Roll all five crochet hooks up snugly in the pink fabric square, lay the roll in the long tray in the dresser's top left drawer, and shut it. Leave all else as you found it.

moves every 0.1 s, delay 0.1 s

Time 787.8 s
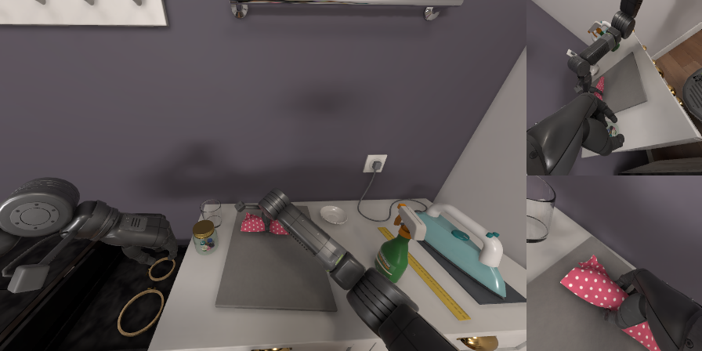C530 R501629372500600501501499600037t518528625i522579627m504581626r487561622l466583611e557603295 L438593313495599516405500469013t514473624i515434625m506457574r490460566l478461559e363569251

hold
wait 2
R502500499i499498500
hold
hold
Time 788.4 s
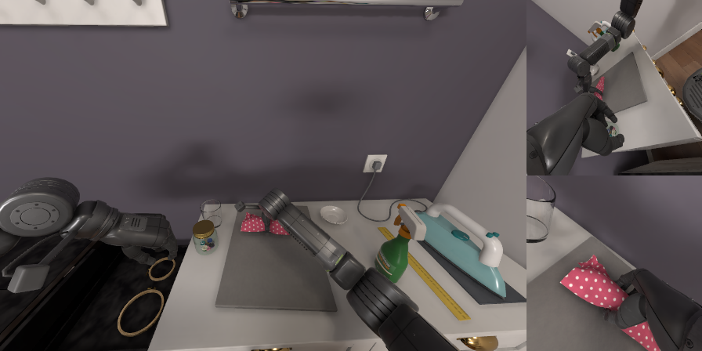C530 R501629372500600501501499600037t518528625i521579627m504581626r487561622l466583611e557603295 L438593313495599516405500469013t514473624i515434625m506457574r490460566l478461559e363569251

R501499499i499498500
hold
R501499499i499498500
hold
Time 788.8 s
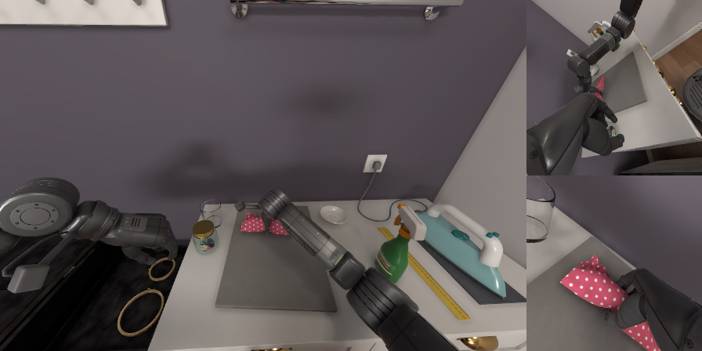C530 R501629372500600500501500600036t518528625i520578627m504581626r487561622l466583611e556602295 L438593313495599516405500469013t514473624i515434625m506457574r490460566l478461559e363569251

R501498499i499498500
R501497499
R501496499
R501495499
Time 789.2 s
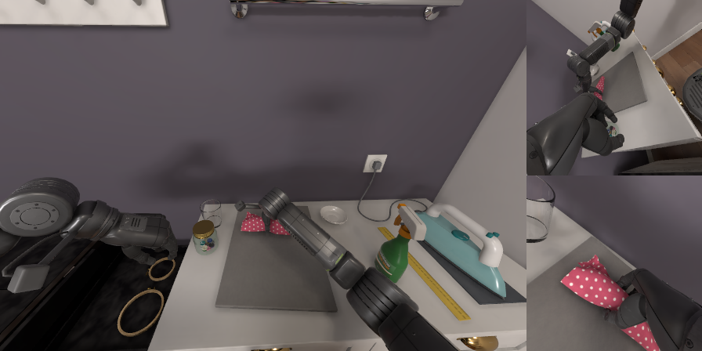C530 R501629372500600500501500600036t518528625i519576627m504581626r487561622l466583611e556602295 L438593313495599516405500469013t514473624i515434625m506457574r490460566l478461559e363569251

R501494499
R501492499
R501490499
R500489499
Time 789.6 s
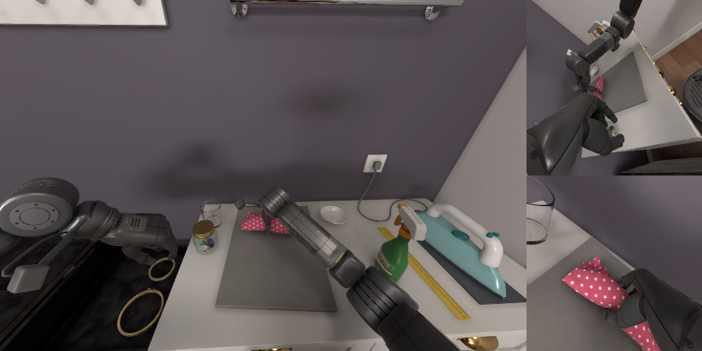C530 R501627372500600500501500600035t518529625i519576627m504581626r487560622l466583611e556602295 L438593312495599516405500469013t514473624i515434625m506457574r490460566l478461559e363569250

R500492499
hold
hold
hold
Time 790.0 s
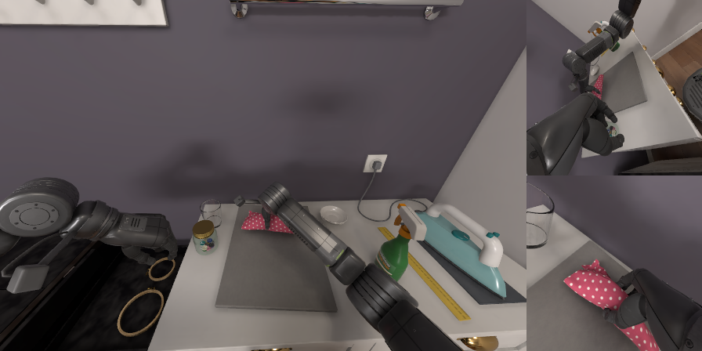C530 R501624372500600500501500600035t518529625i519576627m504581626r487560622l466583611e556600296 L438593312495599516405500469013t514473624i515434625m506457574r490460566l478461559e363569250

hold
hold
hold
R501501499t497493499i502496498m500490499r501511500l504494500
R501504499500501500500t496485499i502501498m500496500r501520499l506497498
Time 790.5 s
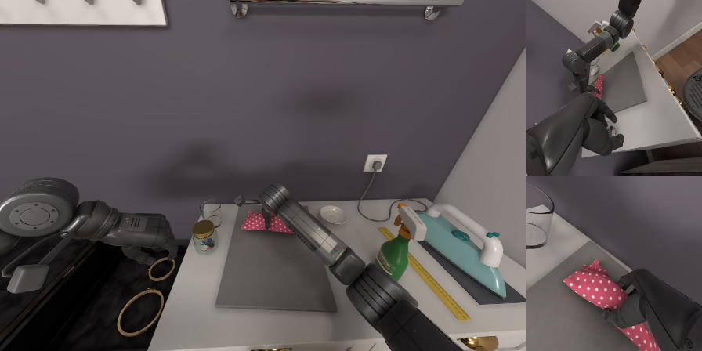C530 R501624372500600500501500600035t518529625i519576627m504581626r487560622l466583611e556600296 L438593312495599516405500469013t514473624i515434625m506457574r490460566l478461559e363569250

R502505500500503500500t497481499i501508499m500504500r501522499l504504498
R501505500500504500500t499485500i500512500m500510500r500514500l502510498
R501505500500504500500t500492500r500508500l502505500
R501504499500504500500l501503500
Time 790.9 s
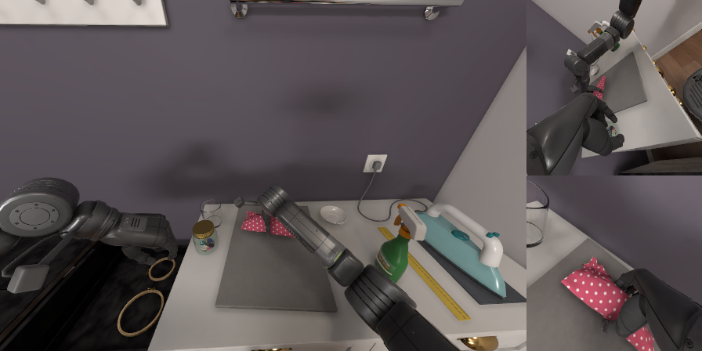C530 R501627373500600500505500600059t514509624i521583626m504583626r488583621l472586609e555601296 L438593312495599516405500469013t514473624i515434625m506457574r490460566l478461559e363569250

R501503499500504501500t501500500
R500503499500504501500
R500503500500503500500e499498501
R501502500
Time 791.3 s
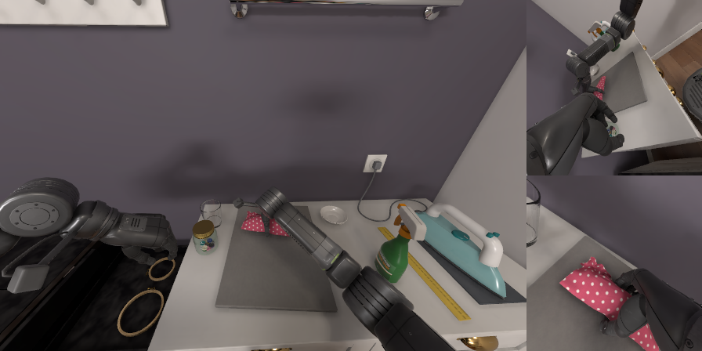C530 R501629373499600500511500599062t515508624i521585626m504585625r488586621l472588610e554602295 L438593312495599516405500469013t514473624i515434625m506457574r490460566l478461559e363569250

hold
hold
hold
R501498499500504500500
R500498499500507500500
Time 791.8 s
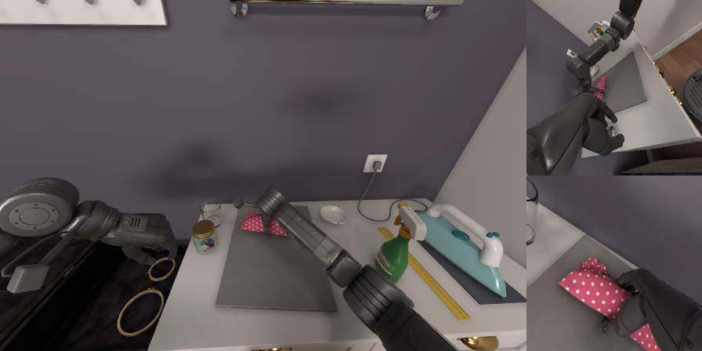C530 R501629373500600500512500599062t515508624i521585626m504585625r488586621l472588610e555601295 L438593312495599516405500469013t514473624i515434625m506457574r490460566l478461559e363569250

R500498500500505500500
R501498500
hold
hold
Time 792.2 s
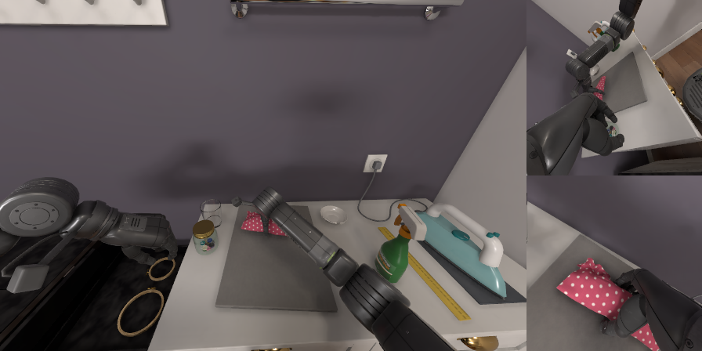C530 R501629373500600500519500598062t515508624i521585626m504585625r488586621l472588610e553601296 L438593312495599516405500469013t514473624i515434625m506457574r490460566l478461559e363569250

Rt501509500i500494500m500495500r500495500l498502499
Rt501511500i502496500m499497501r498496501l498498501
Rt501511500i502497501m499497501l498497501
Rt501510500i501497501m499497501r499497501l498496501
Rt501509500m500497501r500496501l497499500
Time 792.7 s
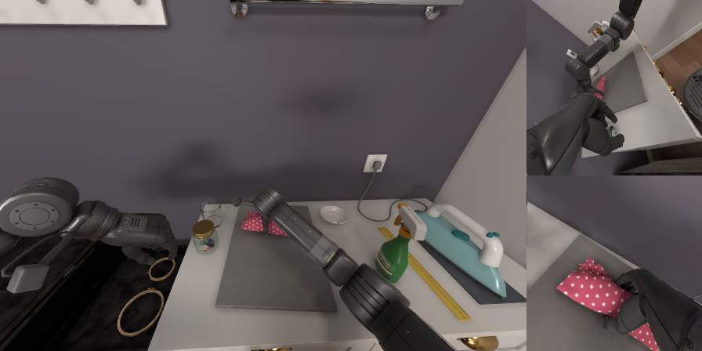C530 R501629373500600500518500598048t516518624i522581626m503582626r486582622l470587610e553601296 L438593312495599516405500469013t514473624i515434625m506457574r490460566l478461559e363569250

Rt501509500i500496500m500497501r500496500l499499500
Rt501509500i500496500m500497501r500495500l500497500
Ri500496500m500496500r500495500
Ri500496500m500496500r500496500l501497500
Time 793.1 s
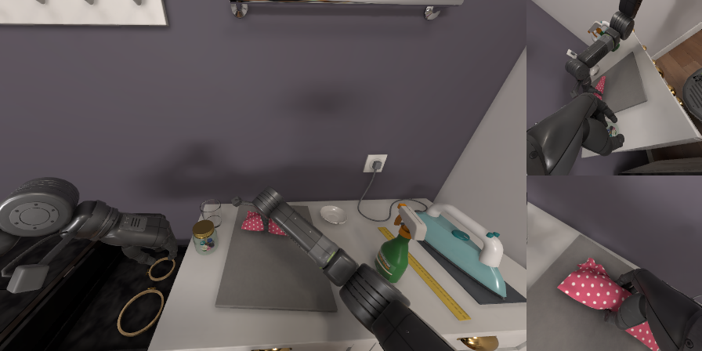C530 R501629373500600500518500598034t518529625i522577627m503578627r486577622l469584610e553601296 L438593312495599516405500469013t514473624i515434625m506457574r490460566l478461559e363569251

Ri500496500m500496500r500495500l501496500
Rt500501500i499496500m500496500r501495500
Ri499495500m500495500r501495500l501496500
Rm501495500r501495500l501496500
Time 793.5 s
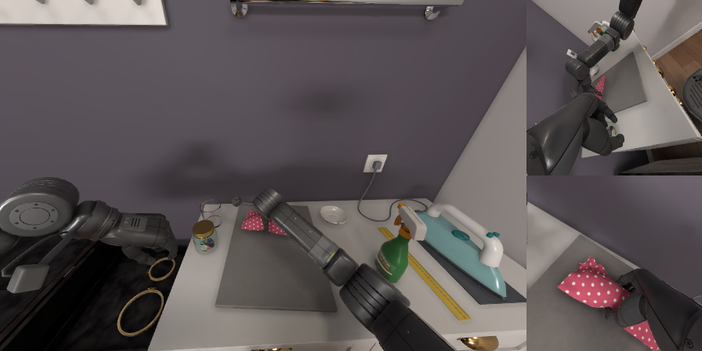C530 R501629373500600500518500598028t518531625i522574627m503573628r486571623l470579610e553601296 L438593312495599516405500469013t514473624i515434625m506457574r490460566l478461559e363569250

Ri500494499m501495499r500495499l501497500
Ri500494499m500494498r500495499l501497500
Ri500495499m500494498
Rm500495499
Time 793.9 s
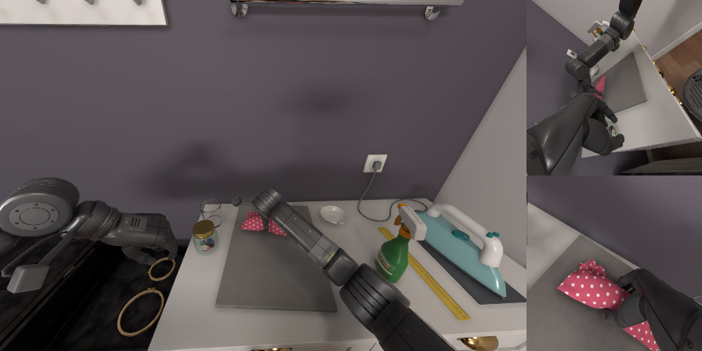C530 R501628373500600500518500598025t518529625i522570627m504568627r487565622l471575610e553601296 L438593312495599516405500469013t514473624i515434625m506457574r490460566l478461559e363569251

Ri500496499
Ri500496500m500495499
hold
Rm500495499
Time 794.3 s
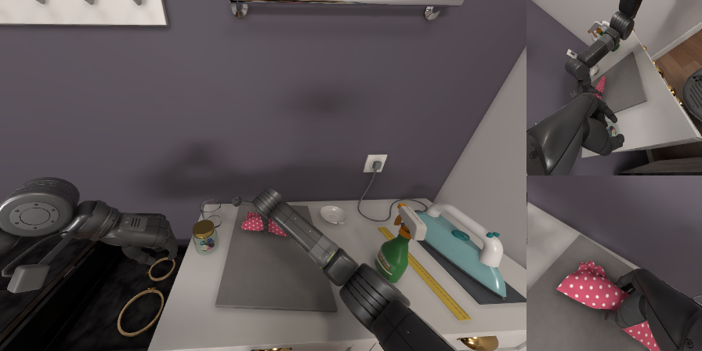C530 R501628373500600500518500598025t518528626i522569627m504566627r487563622l471573610e553601296 L438593312495599516405500469013t514473624i515434625m506457574r490460566l478461559e363569251

Ri499494499
Rm501494498
Rt500507499
Ri500494499
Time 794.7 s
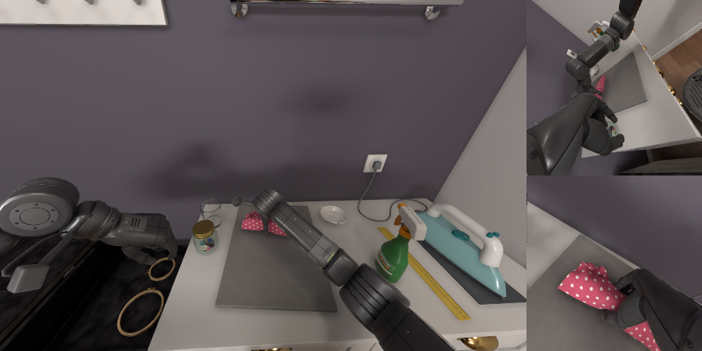C530 R501629373500600500518500598024t518526626i521567627m504564627r487563622l471573610e553601296 L438593312495599516405500469013t514473624i515434625m506457574r490460566l478461559e363569251

Rm500496499
Ri500494499
hold
Rt500507499i499494499
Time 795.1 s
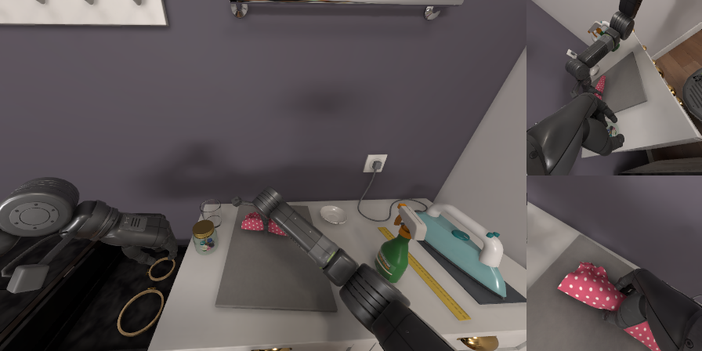C530 R501629373500600500518500598024t518526626i522566627m504563627r487563622l471573610e553601296 L438593312495599516405500469013t514473624i515434625m506457574r490460566l478461559e363569250

hold
hold
Ri500503500m500503500r500504500l501503499
hold
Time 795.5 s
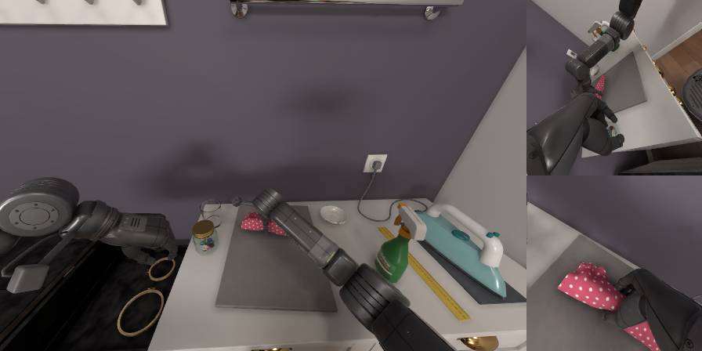C530 R501629373500600500518500598023t518526626i521565627m504562626r487563622l471573610e553601296 L438593312495599516405500469013t514473624i515434625m506457574r490460566l478461559e363569251

Ri500503500m500503500r500504500l501502499
R501499499i500503500m500503500l501500500
Ri500503500m500503500
Ri500503500m500503499l500499500
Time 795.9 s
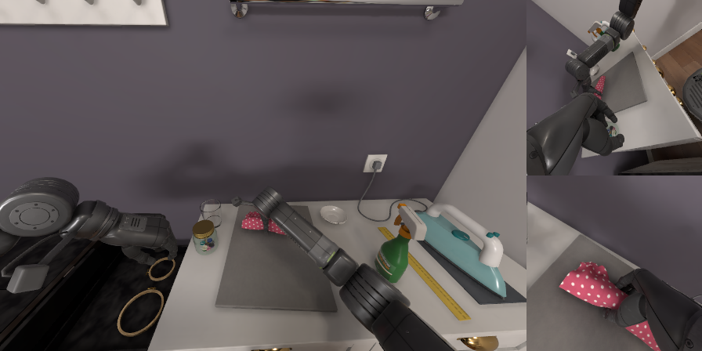C530 R501629373500600500518500598024t518529626i521570627m504567627r487568622l472576609e553601296 L438593312495599516405500469013t514473624i515434625m506457574r490460566l478461559e363569251

Ri500503499m500503499
hold
Rm500501499
Ri500498499
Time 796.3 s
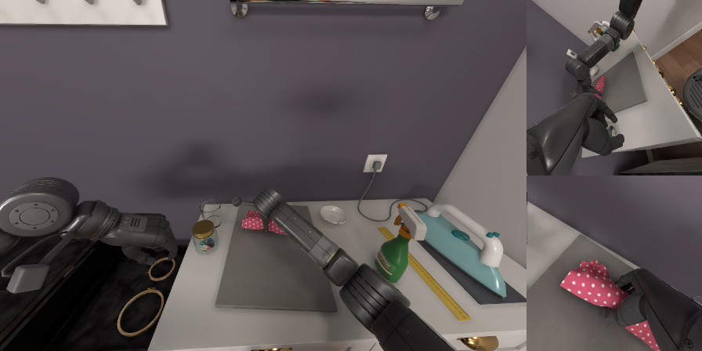C530 R501629373500600500518500598026t518531625i521574626m504571626r487568622l472575609e553601296 L438593312495599516405500469013t514473624i515434625m506457574r490460566l478461559e363569251

hold
hold
hold
hold
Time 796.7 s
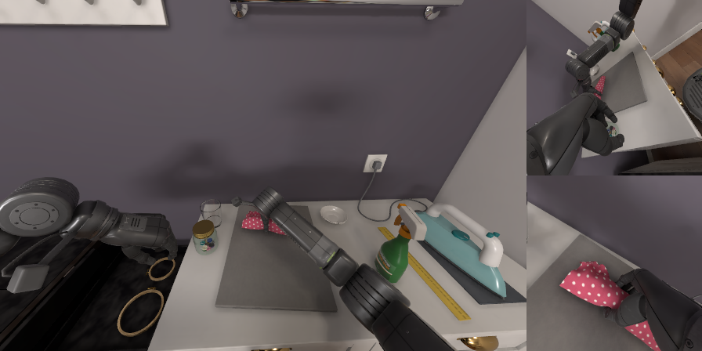C530 R501629373500600500518500598026t518531625i521573626m504571625r487568622l472575609e553601296 L438593312495599516405500469013t514473624i515434625m506457574r490460566l478461559e363569251

hold
hold
hold
R501498499
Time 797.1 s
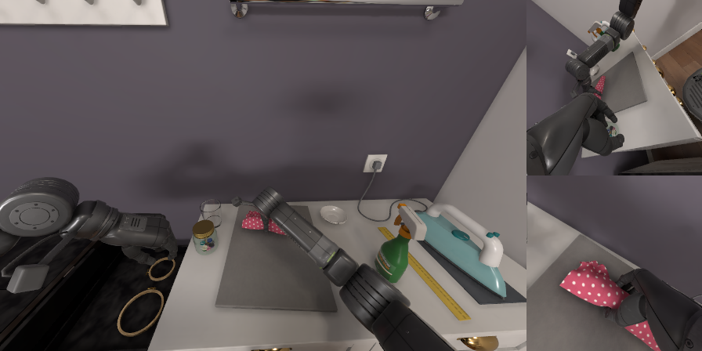C530 R501629373500600500518500598026t518531625i521573625m504571625r487568622l472575609e553601296 L438593312495599516405500469013t514473624i515434625m506457574r490460566l478461559e363569250

hold
R501497499
R501496499
R501496499
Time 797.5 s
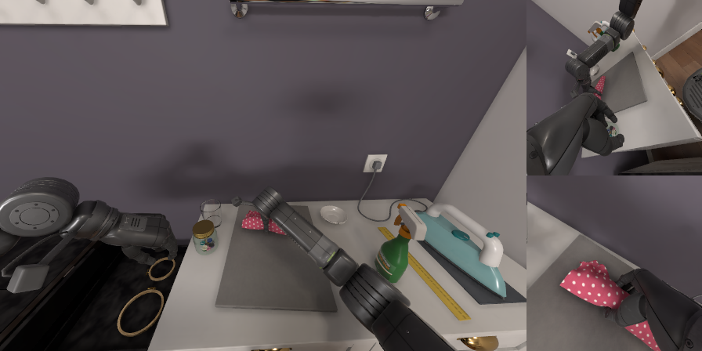C530 R501628373500600500518500598026t518531625i521573626m504571625r487568622l472575609e553601296 L438593312495599516405500469013t514473624i515434625m506457574r490460566l478461559e363569250

R501495499
R501494499
R500492499
R500490499
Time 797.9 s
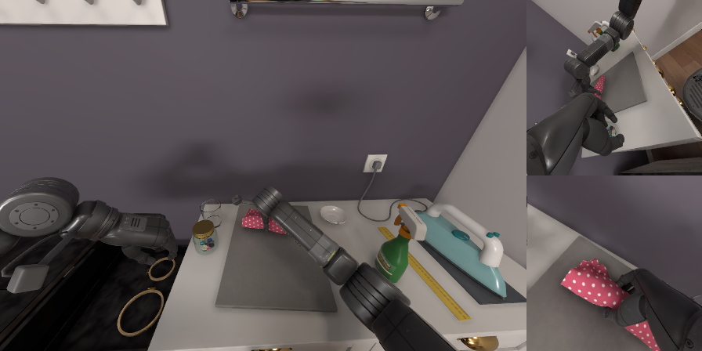C530 R501627373500600500518500598026t518531625i521573625m504571625r487568622l472575609e553600296 L438593312495599516405500469013t514473624i515434625m506457574r490460566l478461559e363569250

R501489499
R501488499
R501488499
R500488499
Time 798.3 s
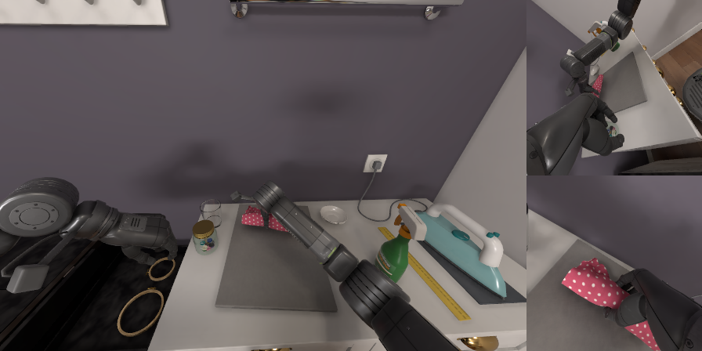C530 R501623373500600500518500598026t518531625i521573625m504571625r487568622l472575609e553599297 L438593312495599516405500469013t514473624i515434625m506457574r490460566l478461559e363569250

R501492499
Ri500499500
R501499499
hold
